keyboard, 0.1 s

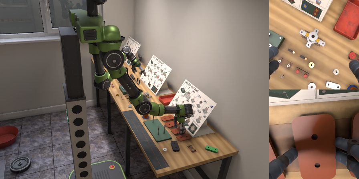R 359 1056 1367, 0 100 2, 35 2 -94, 54, tips 0 -33 145, 12 38 146, -12 39 146. L 68 793 1817, 34 90 26, 69 -6 -72, 108, tips 0 63 145, 12 -62 147, -12 -62 147. Base. Camera 1074, 1 47 88, 100 -3 0

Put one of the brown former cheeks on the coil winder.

R> r5 s1 x16
